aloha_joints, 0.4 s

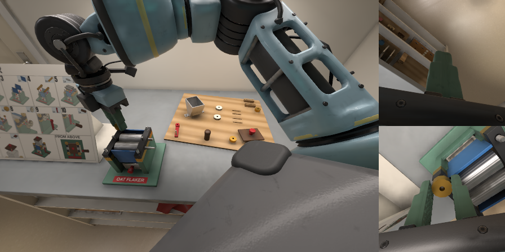R joints 152 18 -113 86 -60 82 133, 533 -81 131, 0 0 -100, -96 -29 0, 25. L joints 166 69 -98 113 120 -115 34, 374 362 248, 0 0 -100, 26 97 0, 0. Torso joints 360. Base. Head -42 44. Camera 192 -55 385, 54 -48 -69, -67 -75 0
[2.896, 1.206, -1.707, 1.970, 2.099, -2.006, 0.601, 0.00, 2.647, 0.321, -1.966, 1.506, -1.040, 1.427, 2.317, 0.22, 0.360, 0.000, 0.000, 0.000, -0.730, 0.767]

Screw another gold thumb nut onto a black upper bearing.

[2.895, 1.206, -1.707, 1.970, 2.098, -2.006, 0.601, 0.00, 2.649, 0.320, -1.967, 1.507, -1.038, 1.426, 2.327, 0.31, 0.360, 0.000, 0.000, 0.000, -0.730, 0.767]
